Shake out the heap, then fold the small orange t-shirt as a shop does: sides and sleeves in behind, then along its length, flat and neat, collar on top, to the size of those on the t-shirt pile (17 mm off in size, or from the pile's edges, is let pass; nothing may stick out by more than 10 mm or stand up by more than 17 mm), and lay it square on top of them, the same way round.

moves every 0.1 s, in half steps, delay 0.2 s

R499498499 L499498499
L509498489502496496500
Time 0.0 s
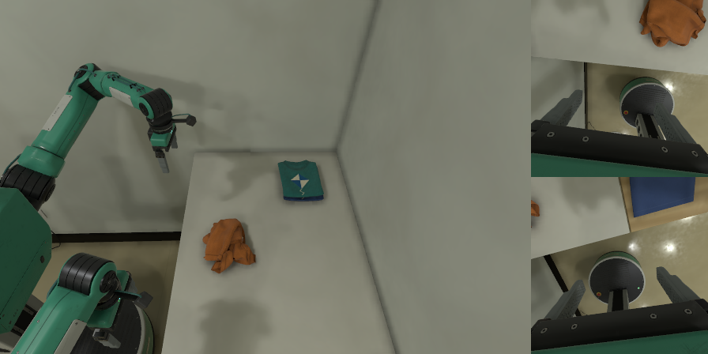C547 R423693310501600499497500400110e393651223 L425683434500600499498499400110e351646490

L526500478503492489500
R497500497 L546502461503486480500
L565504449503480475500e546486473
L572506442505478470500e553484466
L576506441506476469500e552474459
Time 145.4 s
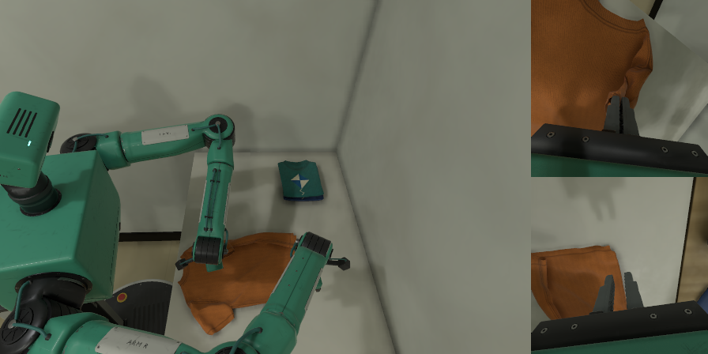C547 R535724344500600500515500401016e490638268 L464739374494588546473454584002e466660435

L503530483511496497500
L500528486509496497500
L500524492507496496500
L500520494506496497500
L499516496504498499500
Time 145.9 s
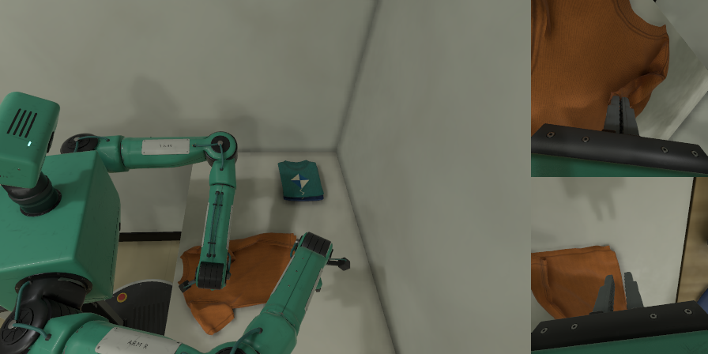C547 R535724344500600500515500401016e490638268 L465748369492583555469445578002e468665424

hold
hold
hold
hold
hold
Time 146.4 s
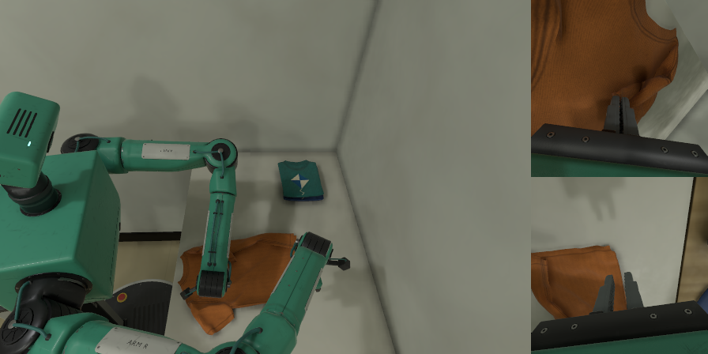C547 R535724344500600500515500401016e490638268 L465751368492581557467443576002e468667422

L498500504
hold
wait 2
R497498523500504500508
R493500548500506500500
R491506572497508500500
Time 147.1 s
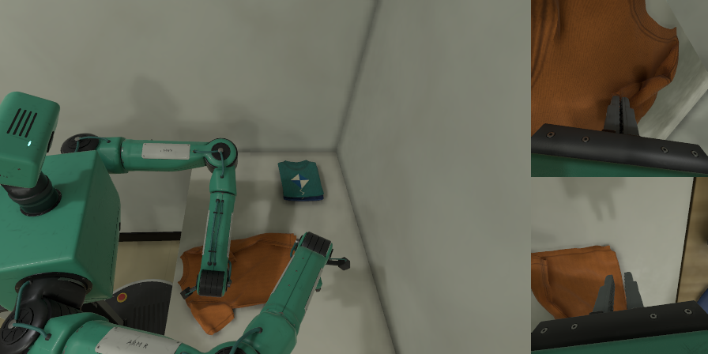C547 R535724345500600500514500401016e491638270 L465751369492581557467443576002e468667422

R491510583497510500500
R491514586500512500500
R490518582501512499500
R488524578500510500500e507520577
R490526576500510500500
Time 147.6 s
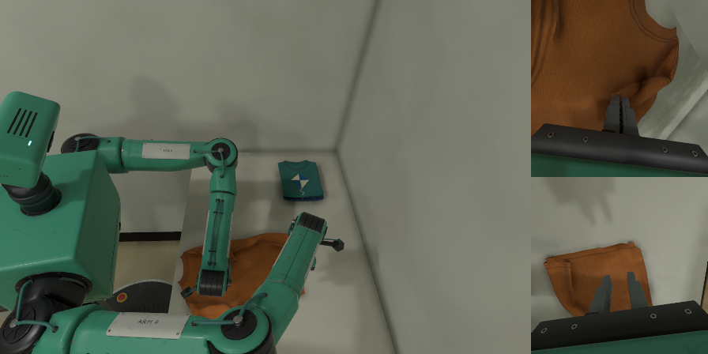C547 R534727365500600500505500400024e494642288 L465751369492582557467444576002e468667422

R491530572500512500500
R490532568501512499500
R489542563501512499500
R490546556500514497500
R491542542499512499500
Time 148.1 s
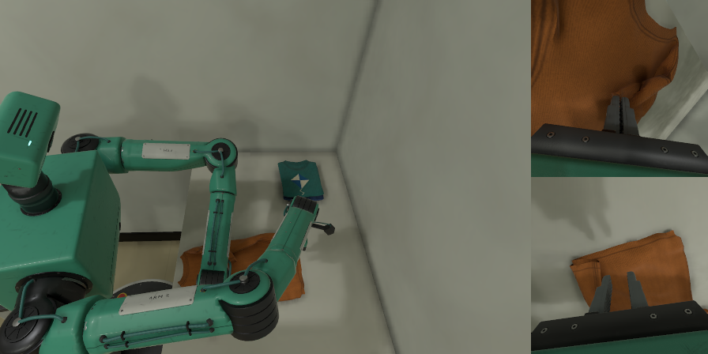C547 R531736385500600500494500400024e495649307 L465751369492582557467444576002e468667422

R494532528500508500500
R497516514
R497504503
hold
hold
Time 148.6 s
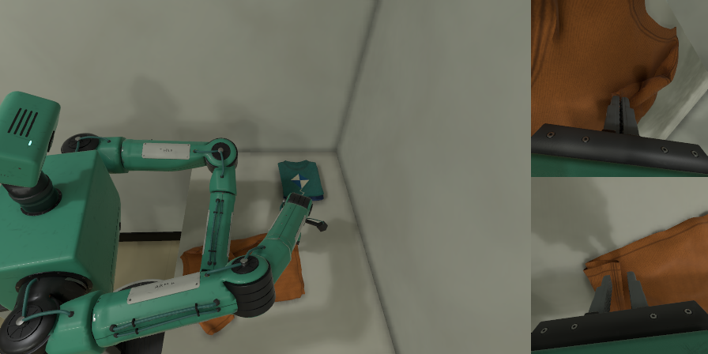C547 R530745393500600499487499401024e494655315 L465751369492582557467444576002e468667422

hold
hold
R499510501501502499500
R501524501503502500500
R500530500504502502500
R499530501
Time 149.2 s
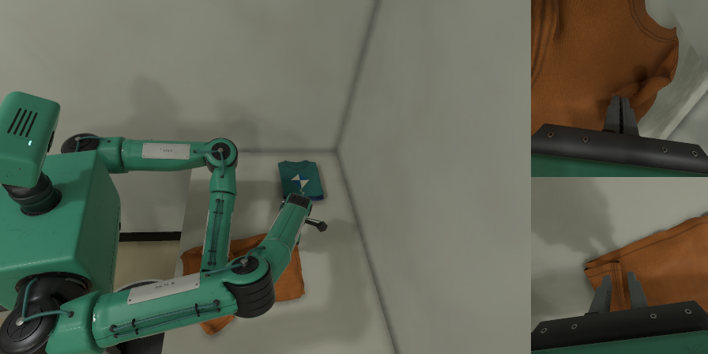C547 R530747393500600500486500401024e494657315 L465751369492582557467444576002e468667422

R501530501504502499500
R501526501504500499500
R500516500503500500500e498510507
Re498502510
hold
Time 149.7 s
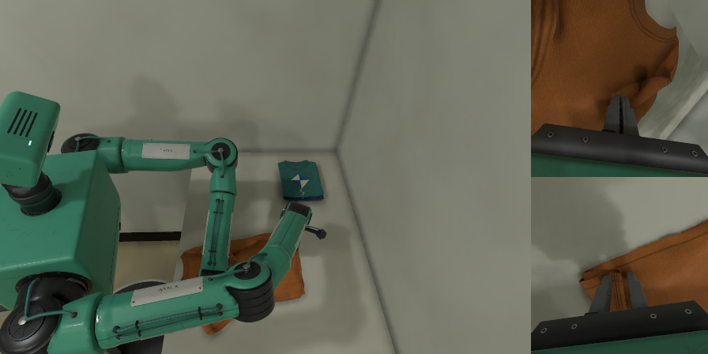C547 R531755393499600504485504401024e495661315 L465751369492582557467444576002e468667422

hold
hold
hold
hold
R497498497
hold
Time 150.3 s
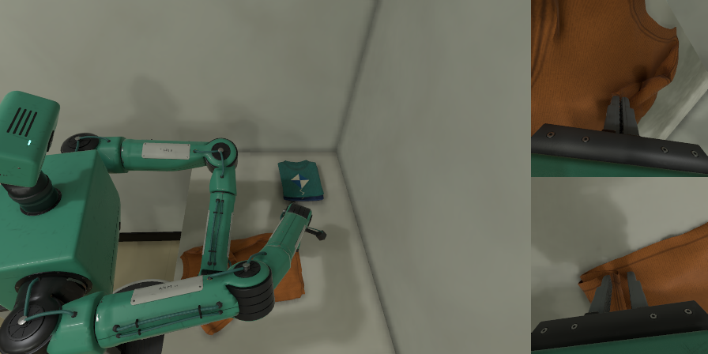C547 R531755393499600504485504401024e495661315 L465751369492582557467444576002e468667422

hold
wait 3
R497498500500500500490
R497498500500500500490
R499498501500500500490
R499498501500500500493
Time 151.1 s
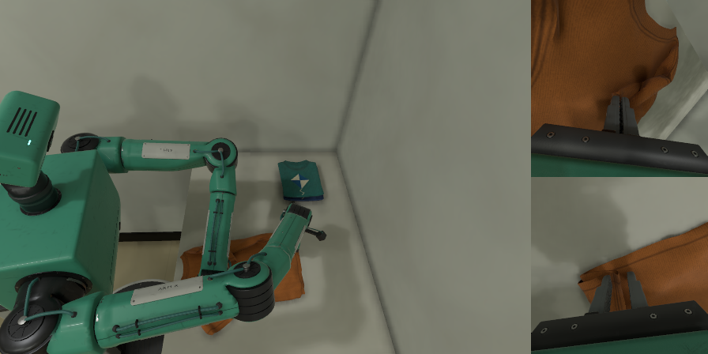C547 R531755393499600504485504401014e495661315 L465751369492582557467444576002e468667422

R497498500500500500494
R497498500500500500495
hold
hold
hold
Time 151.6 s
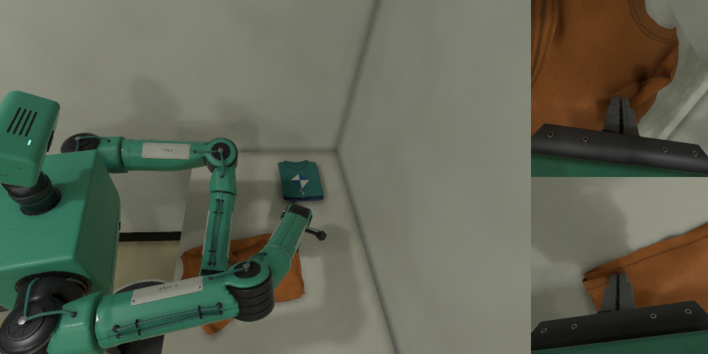C547 R531755393499600504485504401002e495661315 L465751369492582557467444576002e468667422

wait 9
R499492499501498499500
R500486500504496499500
R500482500507494499500
R501482499508492500500
R503484497508490500500
R506486497510488499500
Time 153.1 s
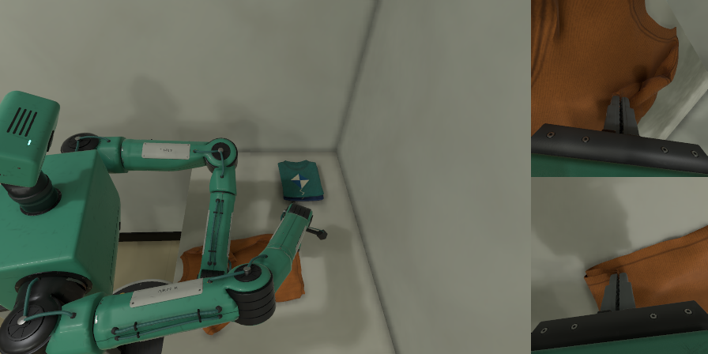C547 R532752393500600509489509401002e495659311 L465751369492582557467444576002e468667422

R507488496511488500500
R507490493511486500500
R507492493513486499500
R509494495513486499500
R507498496513486499500
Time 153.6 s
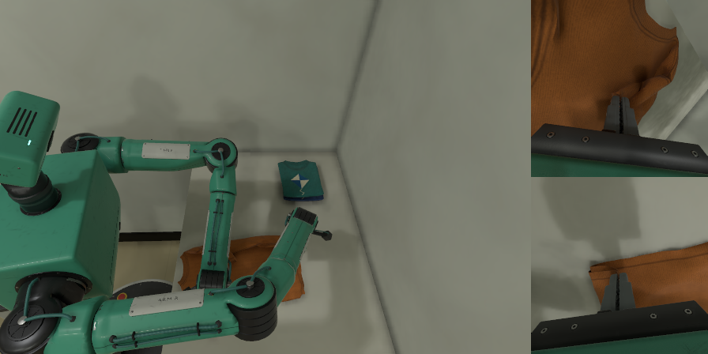C547 R534750392498598519501519402002e496660304 L465751369492582557467444576002e468667422

R509502495511488497500
R504506496510488499500
R502506496509490497500
R500506497509494497500
R499506499508498500500
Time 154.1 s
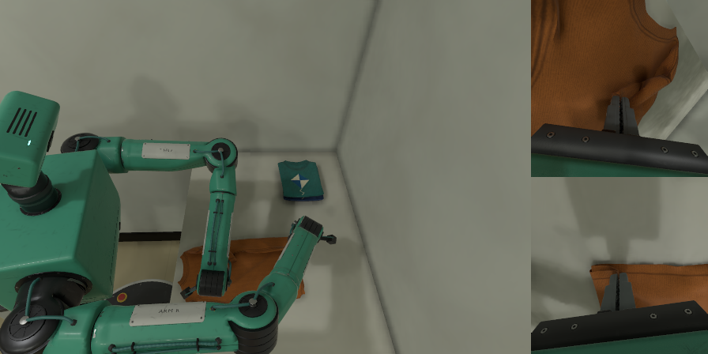C547 R536751390496596528513528405002e497665298 L465751369492582557467444576002e468667422

R497506497
R497506497504500502500
R497504500
R497502500503498500500
hold
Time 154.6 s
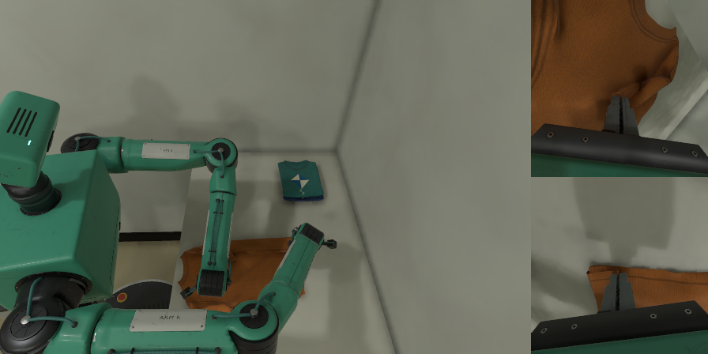C547 R536753390495594533514533407002e497667295 L465751369492581557467444576002e468667422

R497500500501500499500
hold
hold
R497498500500500500514 L499498501500498500513
hold
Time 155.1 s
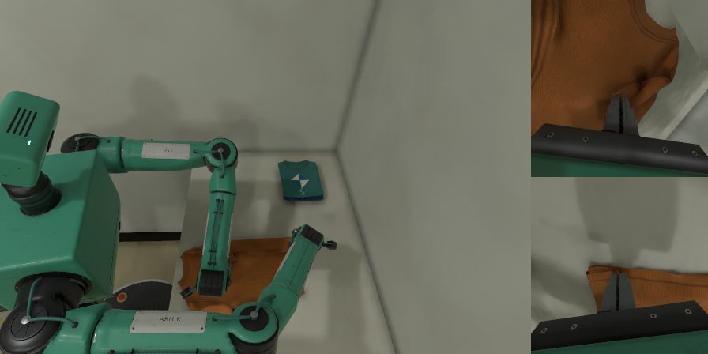C547 R536753390496594534514534407002e497668295 L465751369492581557467444576002e468667422

hold
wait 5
R499492501 L499494496
R497484500 L499488490500502500500
R499478496 L499482484
R499474493 L500478483
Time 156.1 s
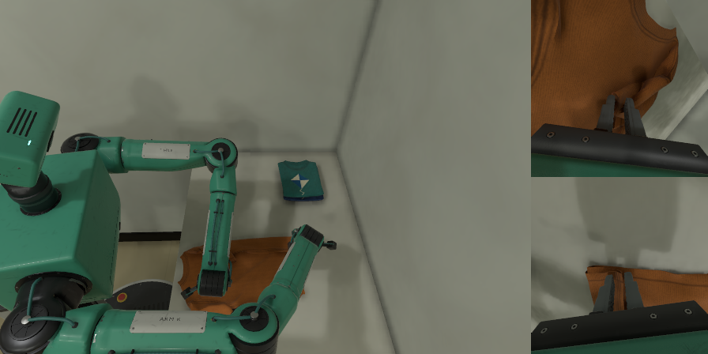C547 R536752390496594534514534407016e497667294 L465750368492581557467443575015e468667421

R499468490 L500474483
R500466486 L499472484
R501462475492500500500 L497468486490504501500e499448496
R501456460484500498500 L495464486479508501500e497438514
R498452443480500497500e498452483 L495458486473510501500e495462538
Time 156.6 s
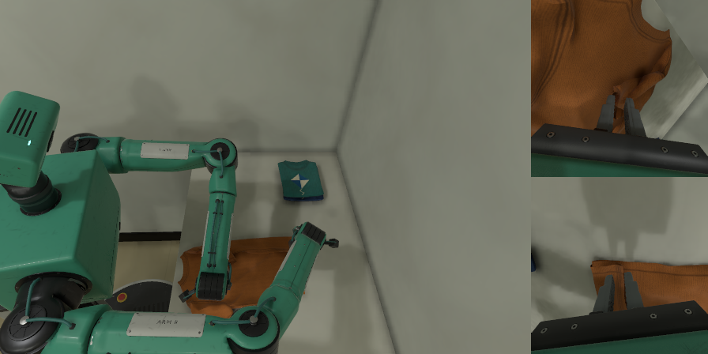C547 R537745386496594533514534407016e497662290 L465744364492582557468444576015e468660418

R502456429479500498500e495450477 L493458487472510502500
R503466425480500500500 L495462486472508502500
R500480425482500498500 L495468483470508501500
R502492426482500498500 L499472482468504498500
R502500429483500497500 L503478480466502496500e490520559
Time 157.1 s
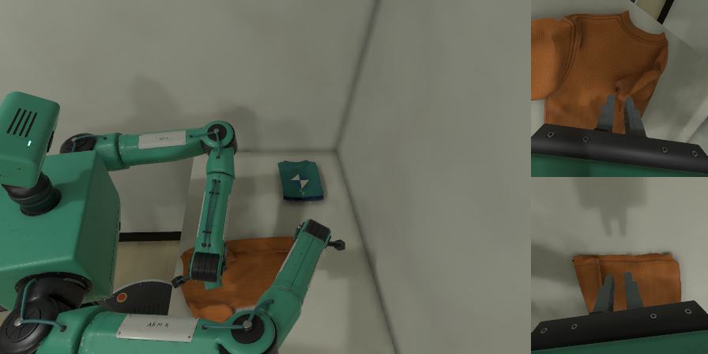C547 R537735369498599516514517402016e495650282 L465734359495594535475465590015e467654430

R503504436484500498500 L505484482468500495500e490530556
R503506442487500498500 L503486483470500495500
R501506455490500498500 L503490486476500498500
R498508466492500500500 L503494489482500498500
R499504482494500500500
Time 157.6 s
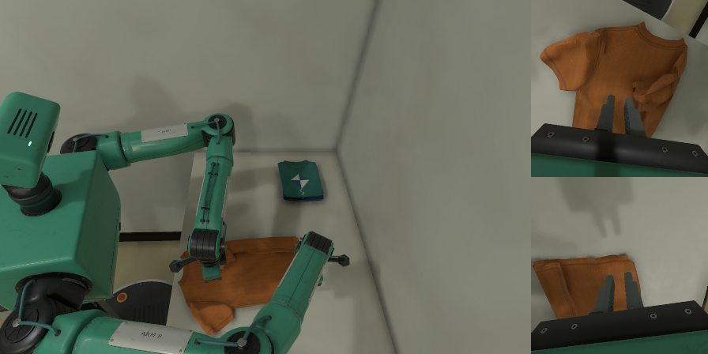C547 R539736351500600503514503401016e494647275 L466728354500600506476494597015e464659443

hold
hold
hold
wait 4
L488500522499500499493
L476502548
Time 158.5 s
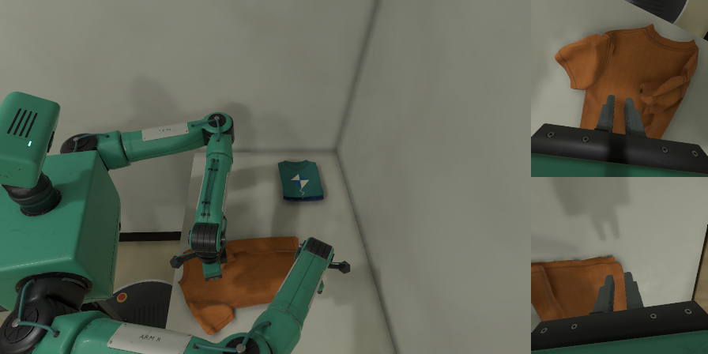C547 R539737348500600500514500401016e494647274 L467728353500600501476499597015e464659445

L467506570
L460512580499500501500
L459520578
L459526570
L459534561e466512557
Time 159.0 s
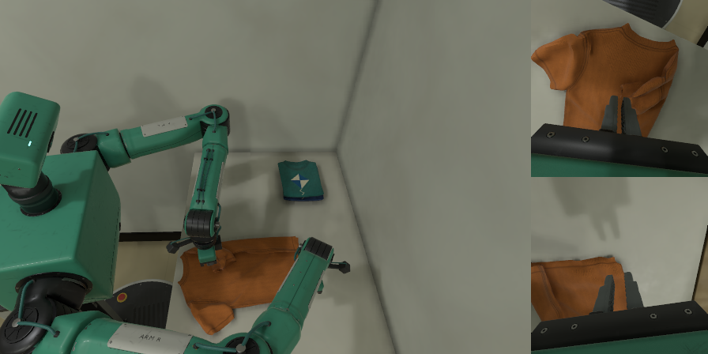C547 R539737348500600500514500401016e494647274 L460730369501600499476501597007e456661463

L462542553e469518549
L472540538
L480534522
L487520510
hold
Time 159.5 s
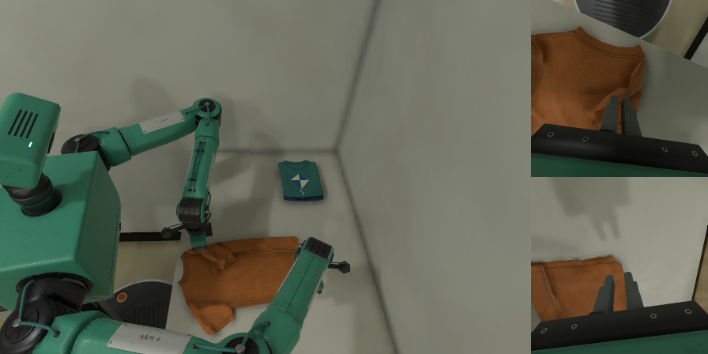C547 R539737348500600500514500401016e494647274 L451741383500600500476501597007e449666474

hold
hold
L497506500
L496516501
L491524503
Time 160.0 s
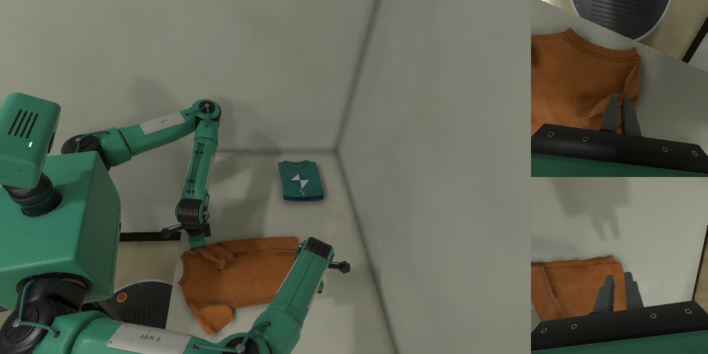C547 R539737348500600500514500401016e494647274 L450743383500600500476500597007e449667474

L489530503
L487532501
L486530500
L486522500
L489514500
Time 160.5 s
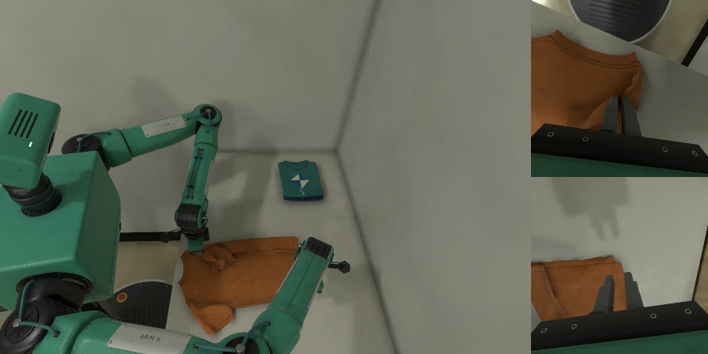C547 R539737348500600500514500401016e494647274 L447751384500600500476500597007e449673474

L492506500
hold
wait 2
L499500501
L499502501
L497504500
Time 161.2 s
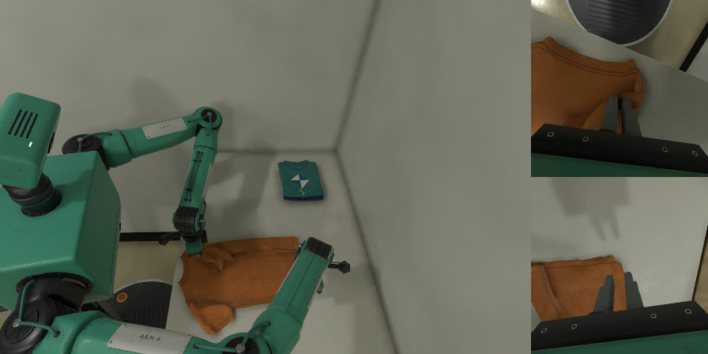C547 R539737348500600500514500401016e494647274 L446753384500600500476500597007e448675474

L499506499
L499506499
L497504500
L499504501
L499506501
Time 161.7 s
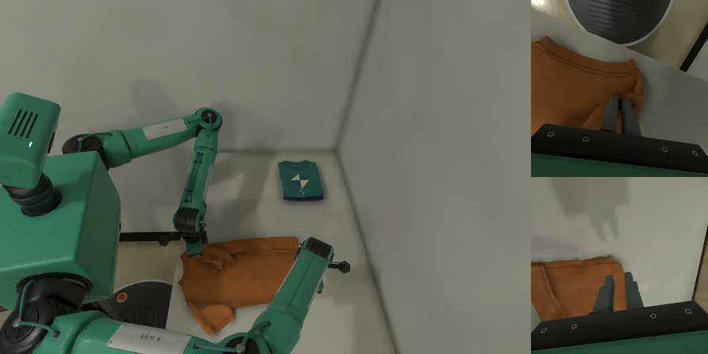C547 R539737348500600500514500401016e494647274 L446755384500600500476500597007e449676474

hold
hold
R499498501
L499504499
hold
hold
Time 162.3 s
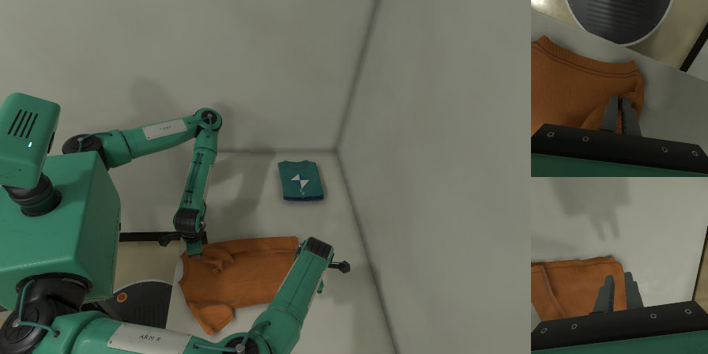C547 R539737348500600500514500401016e494647274 L446756384500600500476500597007e449676473

L500474500499498501500
L503452500
L511448497
L521458491
L541466483
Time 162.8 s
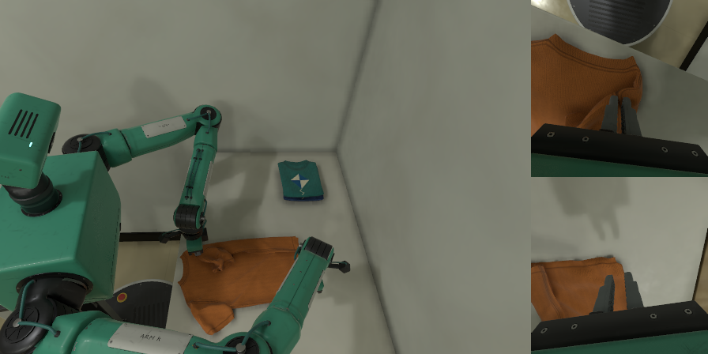C547 R539737348500600500514500401016e494647274 L448748384500600499475501597007e448671474

L554474476
L537486484
hold
L497498500
L497498500
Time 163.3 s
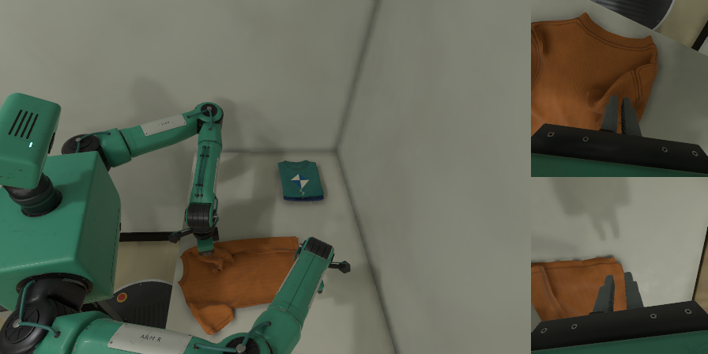C547 R539737348500600500514500401016e494647274 L457742380499600500475500597007e451668471

hold
hold
L499500499
hold
L499500499
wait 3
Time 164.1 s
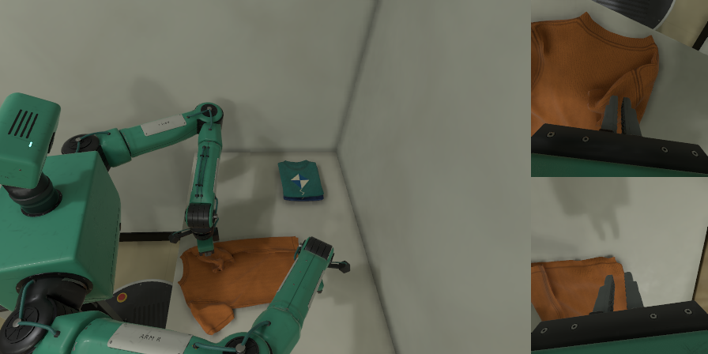C547 R539737348500600500514500401016e494647274 L457743380500600499475500597007e451668471

L513500490
L529502481
L539510474501500499500
L537516473
L524526479
L509532489500502500500
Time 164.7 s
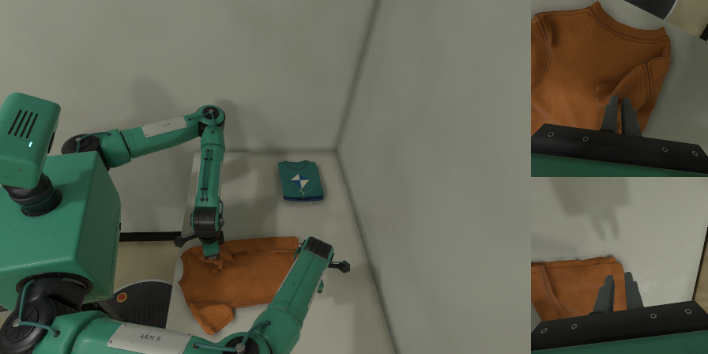C547 R539737348500600500514500401016e494647274 L464744375500600500475500597007e455670465

L499532496
L496528498
L497514500
L497504500
hold
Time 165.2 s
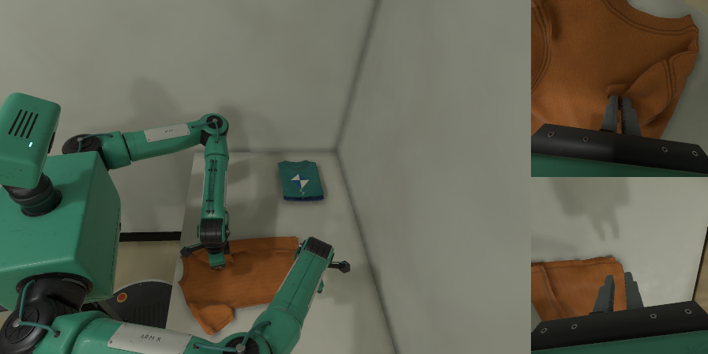C547 R539737348500600500514500401016e494647274 L466752373499600500476500597007e456674462

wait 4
L497498500
hold
hold
hold
L499500501
L499504501
L497506500
L497504500
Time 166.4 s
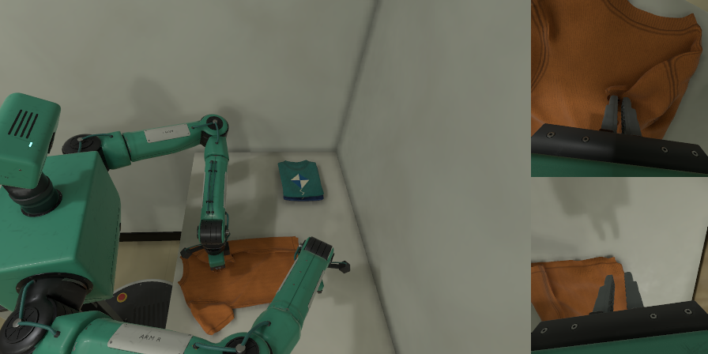C547 R539737348500600500514500401016e494647274 L466753373500600500476500597007e456675462

L499504501
L499506501
hold
L499504499
hold
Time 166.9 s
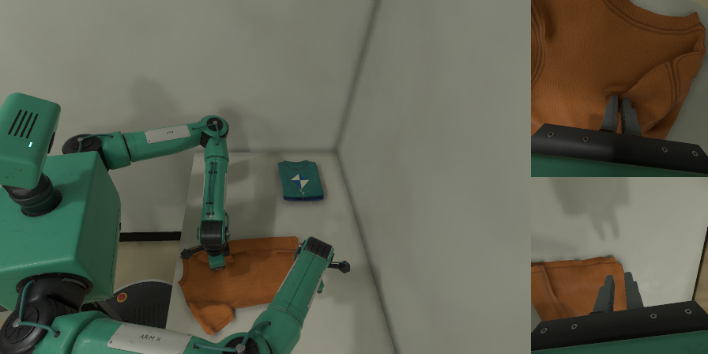C547 R539737348500600500514500401016e494647274 L466755373500600500476500597007e456676462

hold
L499500501
hold
L497494500500500500509
L499472501
L500450508
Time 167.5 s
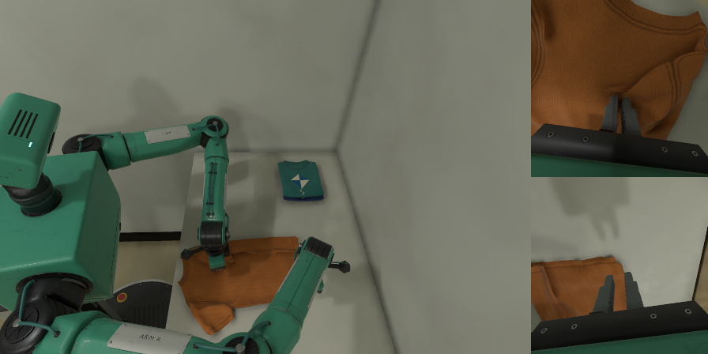C547 R539737348500600500514500401016e494647274 L466754373499600500476500597016e456676462

L501448533
L503462555500500497500
L502482542
L500494517
L500498500
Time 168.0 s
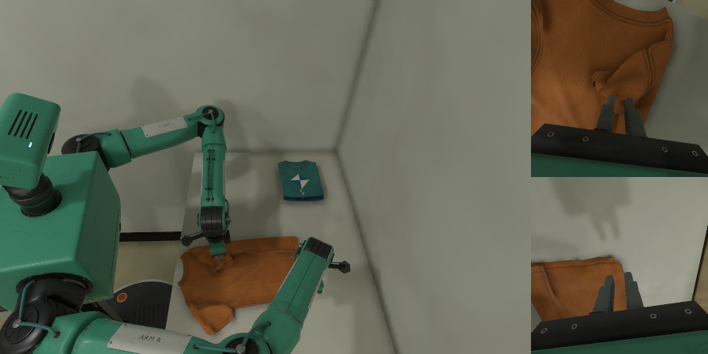C547 R539737348500600500514500401016e494647274 L466745381501600500476500597016e451669471

hold
hold
hold
L488502520499498501500
L482508536
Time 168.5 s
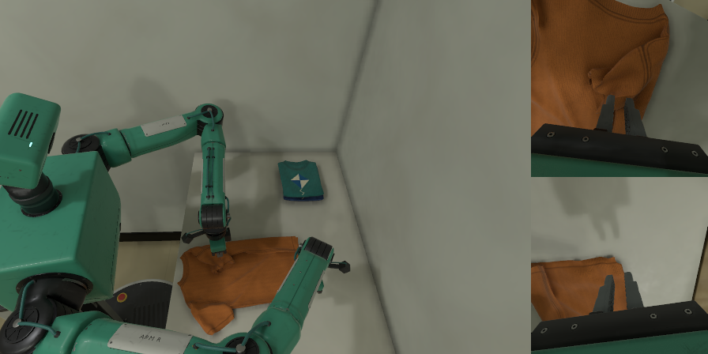C547 R539737348500600500514500401016e494647274 L467744381501600500476500597016e451669471

L485516528
L493526510
L499542501
L499550499
L497534500
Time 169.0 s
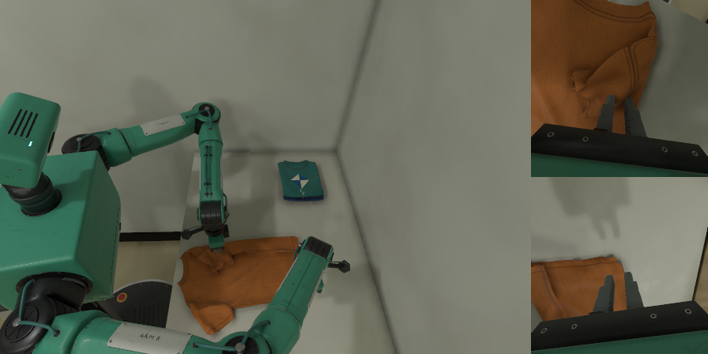C547 R539737348500600500514500401016e494647274 L464751386500600500475500597016e448673475

L497510500
hold
hold
hold
L500484500e503486497
L501466499
